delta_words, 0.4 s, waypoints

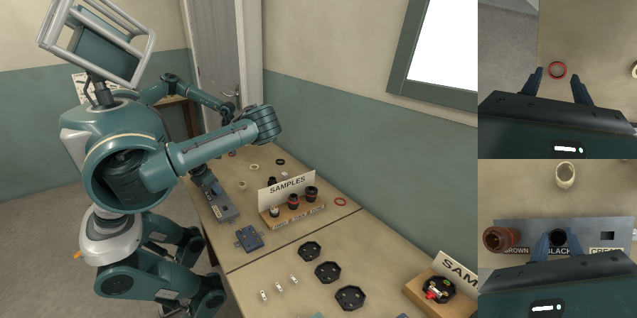R -134 558 692, 32 92 24, 59 1 -81, 33. L -80 565 1012, 0 100 0, 38 0 -92, 54. Base. Camera 598, -4 53 85, 100 8 0

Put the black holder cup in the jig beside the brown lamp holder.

R down 1 open 12 L right 0 B500500500
